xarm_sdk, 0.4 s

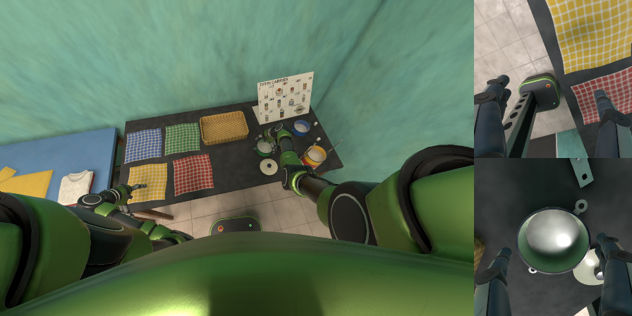R 621 -259 65, 0 0 -100, -71 -71 0, 126, tips 0 -75 145, 12 74 147, -12 74 146. L 298 471 204, 0 0 -100, 94 -35 0, 126, tips 0 75 145, 12 -74 147, -12 -74 147. Base. Camera 95 -6 1002, 43 -5 -90, -11 -99 0
right.set_servo_cartesian([620.6, -259.2, 65.4, 179.9, -0.1, -45.0])
right.set_gripper_position(850)
right.move_thumb(0.0, -75.4, 145.4)
right.move_index(11.5, 74.0, 146.7)
right.move_middle(-11.5, 74.1, 146.4)
left.set_servo_cartesian([298.3, 471.3, 204.0, 179.9, 0.0, 69.8])
left.set_gripper_position(850)
left.move_thumb(0.0, 75.2, 145.4)
left.move_index(11.5, -74.1, 146.5)
left.move_middle(-11.5, -74.1, 146.5)
base.move(0.0, 0.0, 0.0)

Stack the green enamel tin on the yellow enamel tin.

right.set_servo_cartesian([620.6, -260.0, 53.3, 179.9, -0.1, -45.0])
right.move_thumb(0.0, -75.3, 145.4)
right.move_index(11.5, 73.9, 146.7)
right.move_middle(-11.5, 74.0, 146.4)
left.set_servo_cartesian([298.4, 471.4, 204.0, 179.9, 0.0, 69.8])
